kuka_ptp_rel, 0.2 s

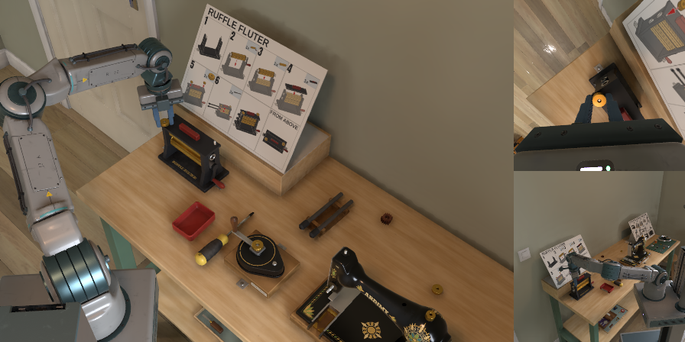R joints -27 64 -76 89 64 78 111, 611 -140 147, 0 0 -100, 23 -97 0, 24. Torso joints 562. Base. Camera -594 -313 1305, 66 -4 -75, -6 -100 0

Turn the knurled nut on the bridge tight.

PTP_REL {A1 0.03, A2 0.01, A3 0.04, A4 -0.03, A5 0.02, A6 -0.03, A7 0.05}
GRIP(39.2)
